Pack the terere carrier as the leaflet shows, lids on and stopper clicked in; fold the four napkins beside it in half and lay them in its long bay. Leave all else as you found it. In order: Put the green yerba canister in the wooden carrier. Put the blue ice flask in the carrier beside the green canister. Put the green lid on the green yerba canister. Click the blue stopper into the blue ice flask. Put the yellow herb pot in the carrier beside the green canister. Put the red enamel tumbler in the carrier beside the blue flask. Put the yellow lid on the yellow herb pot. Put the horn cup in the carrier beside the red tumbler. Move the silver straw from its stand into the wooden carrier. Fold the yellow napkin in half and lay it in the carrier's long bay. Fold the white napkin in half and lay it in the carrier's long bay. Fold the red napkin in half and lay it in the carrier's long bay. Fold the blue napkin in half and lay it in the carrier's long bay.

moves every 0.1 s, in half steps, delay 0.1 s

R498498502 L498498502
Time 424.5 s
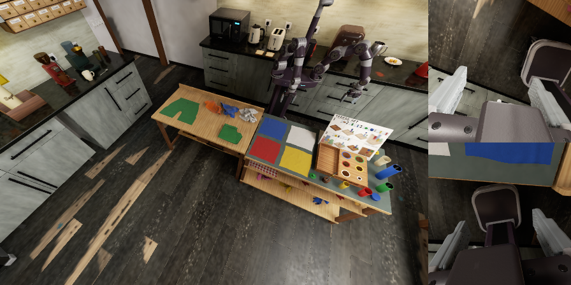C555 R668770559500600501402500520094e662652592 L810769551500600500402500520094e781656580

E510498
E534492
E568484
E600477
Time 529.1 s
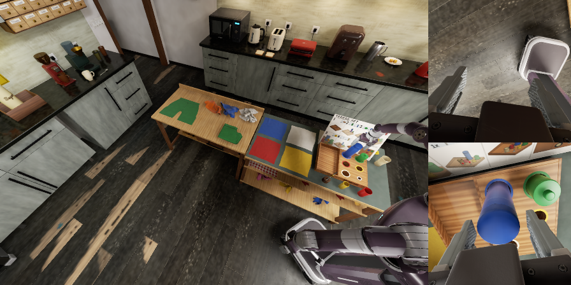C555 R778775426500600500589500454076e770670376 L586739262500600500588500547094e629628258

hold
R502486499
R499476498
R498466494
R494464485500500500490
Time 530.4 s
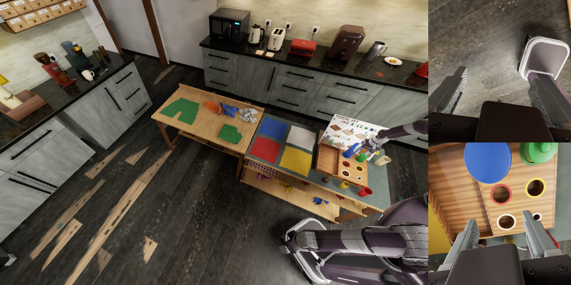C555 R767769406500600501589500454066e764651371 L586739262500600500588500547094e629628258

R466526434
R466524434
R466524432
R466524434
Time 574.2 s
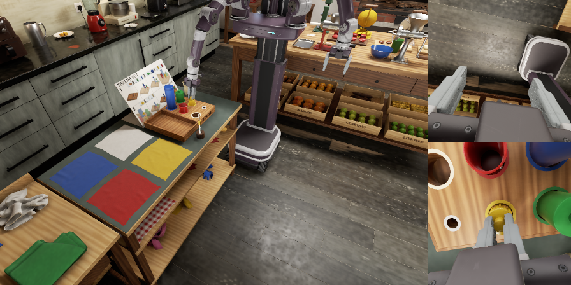C541 R462711605489598482413499549016e494596643 L666652571500600500413500549094e646540610

R501522504
R501524504
hold
hold
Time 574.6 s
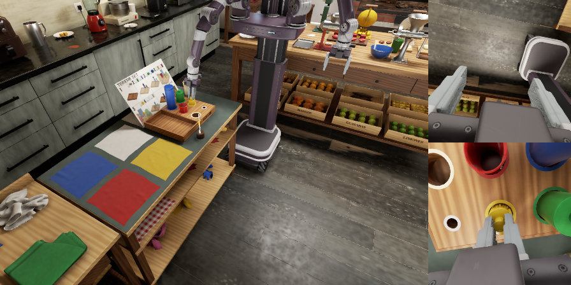C541 R462711605489598481413499549016e494597643 L666652571500600500413500549094e646540610

hold
R501526504
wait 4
R501524504
R501522504
R501518504
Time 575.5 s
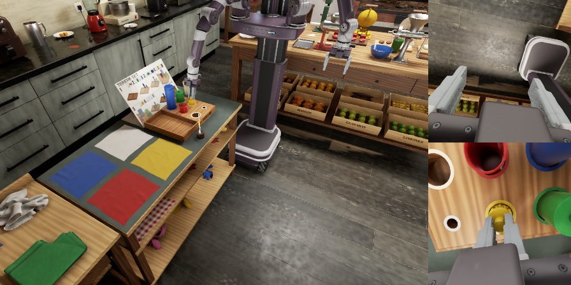C541 R462711605489598481413499549016e494597643 L666652571500600500413500549094e646540610

R501514504
R501510504
R501506504
R501502504
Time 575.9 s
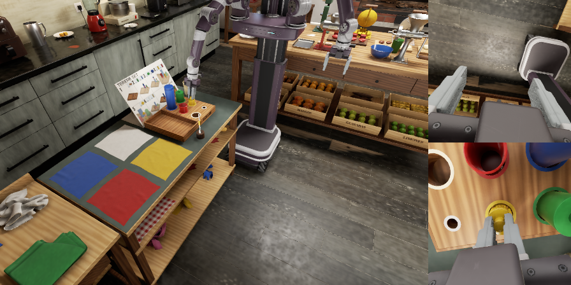C541 R462711605489598482413499549016e494596643 L666652571500600500413500549094e646540610

R501498504
R501496504
hold
R502496502
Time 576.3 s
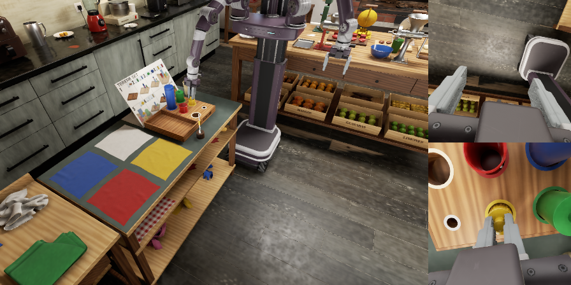C541 R462710605489598482413499549016e494595643 L666651571500600500413500549094e646540610

hold
hold
hold
R500492502
R500486502
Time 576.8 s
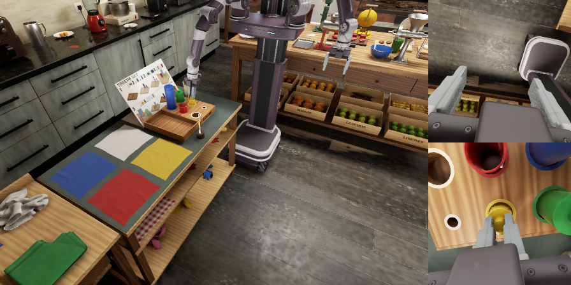C541 R462710605489598482413499549016e494595643 L666651571500600500413500549094e646540610

R500478502
R500472502
R502468502
R502470502
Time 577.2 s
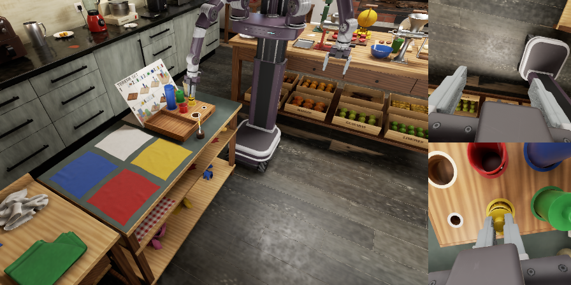C541 R462706605489598482413499549016e494591643 L666651571500600500413500549094e646540610

R500480502
hold
R500500502
R500504502
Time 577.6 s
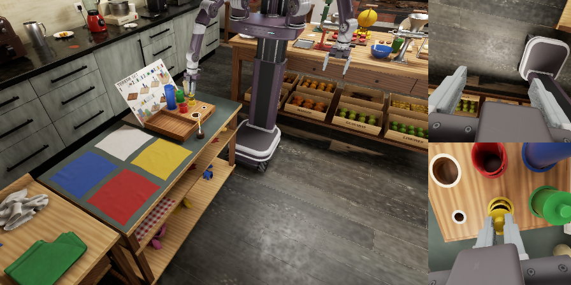C541 R462702605489598482413499549016e494587643 L666651571500600500413500549094e646540610

R502510502
R502516502
R500520502
R500520502
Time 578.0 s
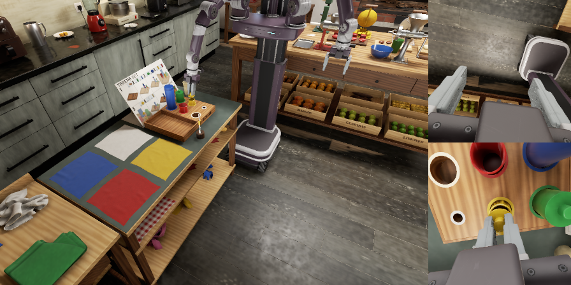C541 R462704605489598482413500549016e494589643 L666651571500600500413500549094e646540610

R500518502
R500516500
R502512502
R502508502
